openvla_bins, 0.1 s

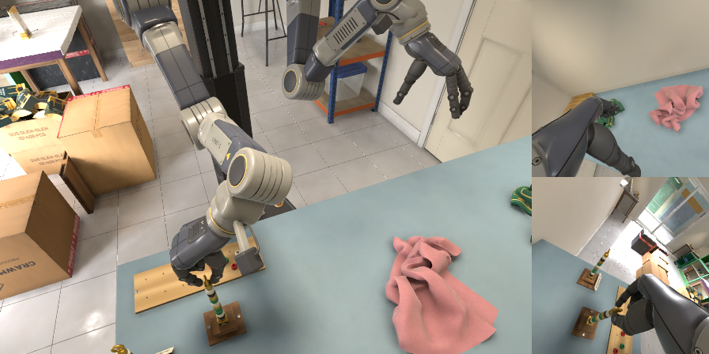R -104 177 536, 7 72 69, -99 15 -5, 4, tips 15 33 125, 16 59 125, 7 44 72, -10 40 64, -21 39 57. L 335 -149 647, 8 78 62, -77 -34 54, 96, tips 15 12 123, 21 -106 124, 4 -106 125, -13 -107 122, -28 -104 102. Base. Camera 1485, -8 -72 -69

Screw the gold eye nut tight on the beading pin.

128 128 128 127 121 121 12 128 126 128 127 131 128 127 128 129 128 128 128 128 128 129 128 128 128 128 128 128 255 128 128 128 128 128 128 128 128 128 128 128 128 128 128 128 128 128 128
